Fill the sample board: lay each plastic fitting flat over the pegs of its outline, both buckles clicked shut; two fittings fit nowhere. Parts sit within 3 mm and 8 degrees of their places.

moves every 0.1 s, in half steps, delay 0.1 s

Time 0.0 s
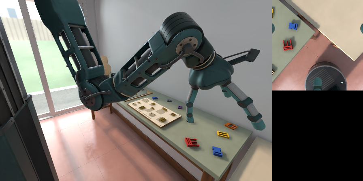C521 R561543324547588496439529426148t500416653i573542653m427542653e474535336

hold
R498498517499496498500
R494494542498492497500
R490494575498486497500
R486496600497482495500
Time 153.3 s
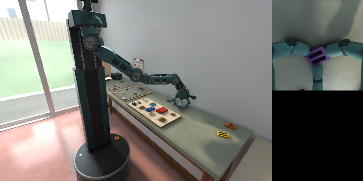C521 R586616457501600500401501486031t500476639i519511637m477513638e502551458

hold
Rt500503499i498499499m504498499
Rm503498500
R499504498
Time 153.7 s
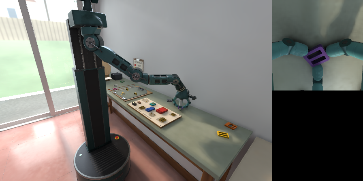C521 R586616457501600500401501486033t500474636i520512635m478513636e502551458

hold
hold
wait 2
R499494498
R498480497
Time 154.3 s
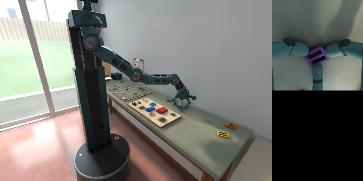C521 R586616457501600500401501486032t500475636i519511635m478513636e502552458

R493454488498490489500
R484434477498480480500
R471430461494466473500
R463436448491454468500
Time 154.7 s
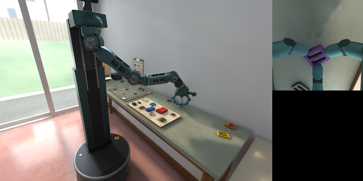C521 R583604452513599498405512472032t500475637i519511635m478513637e494561455

R458450439488444475500
R456460435485440486500
R456472435484438500500
R454484436486438512500
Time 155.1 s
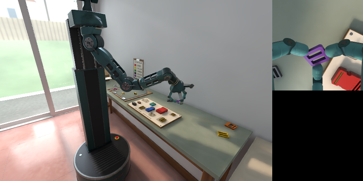C521 R574596439526597497426518435032t500475637i519511635m478513637e487566446

R457496442493442525500
R462510450498448533500
R471528461502458531500
R482542476504472523500i500499500m503497498
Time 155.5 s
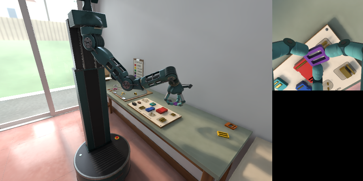C521 R566596430510600500451505413032t500475637i519511635m478513637e494556437

R489536488504486514500
hold
hold
hold
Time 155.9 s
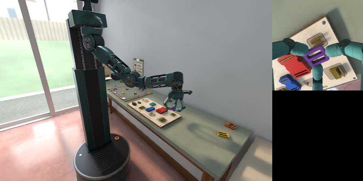C521 R564602427501600503459503409032t500475637i520511635m478513636e496553435

R502512499
R502526499502500499500
R502530499
R502528499502502499500
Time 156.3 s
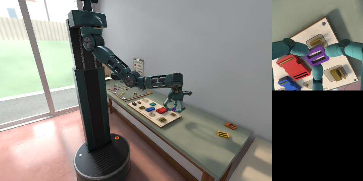C521 R564605427501600504459504409032t500475637i520511635m478513636e496553435

R502522499
R500518500
R500512500
R500510500
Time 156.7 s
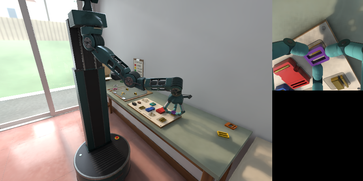C521 R564610427502600504458504409032t500475637i520511635m478513636e495553435

R500510500i500499500m503497498
R500510500i500499500m503497498
R500510500i500499500m503497499
R500510500i500499500m503497499
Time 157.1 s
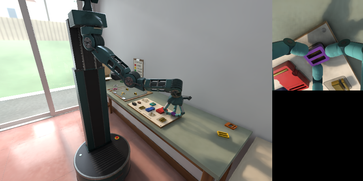C521 R564612427502600504458504409032t500475637i520511636m478513636e495553435

Ri500499500m503497499
Ri500499500m503497499
Ri500499499m503497498
Ri500499499m503497498
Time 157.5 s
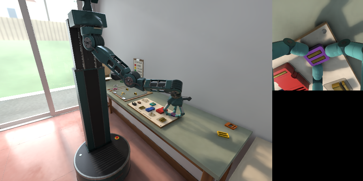C521 R564613427502600504458504409032t500475637i520511636m478513637e496553435

Rt500502499i500499500m502498499
Rt500501500m501499500
Rt500499500i501500500m499500500
Rt500498500i501501500m499501500
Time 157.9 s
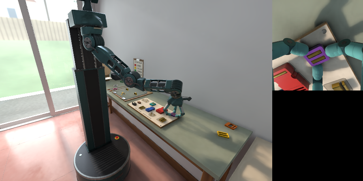C521 R564613427502600504458504409033t500474637i520511636m478513637e496553435

Rt500498500i502501500m498501500
Rt500497499i503502500m497502500
Rt500497500i503502500m496502501
Rm496502501
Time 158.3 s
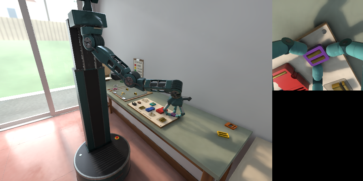C521 R565613427502600504458504409038t500471637i522513636m476514636e496553435

Rm496502501
hold
hold
R500496500
R498488501m498501501
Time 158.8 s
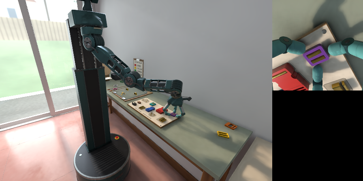C521 R565613427501600504458504409043t500470637i524514636m473516637e496553435

R500472500i501501500m501500500
R500460500m502499500
R500454500
R500458500
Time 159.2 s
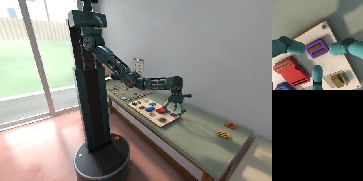C521 R564604427502600504458504409043t500470637i525514636m474515637e495553435

R500474500t500501499
R500490500i501500500
hold
hold
R501474502500500496500t500496502i504502502m497502501
